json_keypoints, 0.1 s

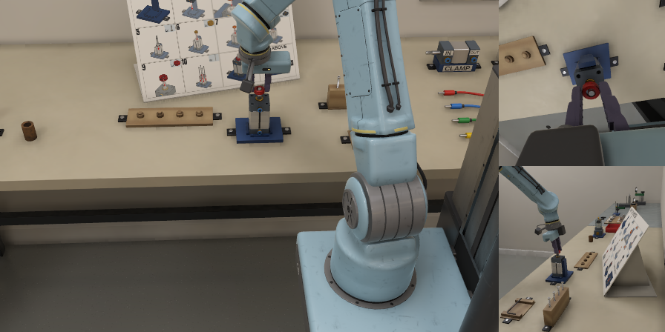R 250 -455 131, -1 -17 -98, -100 1 0, 24. Camera 323 706 901, -4 -75 -66, -100 5 1
{"arm": {"points": [250.3, -433.7, 249.2, 271.5, -454.8, 130.9, 227.7, -454.4, 131.1]}}

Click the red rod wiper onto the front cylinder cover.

{"arm": {"points": [250.2, -433.7, 244.3, 259.5, -454.7, 126.1, 239.5, -454.5, 126.2]}}
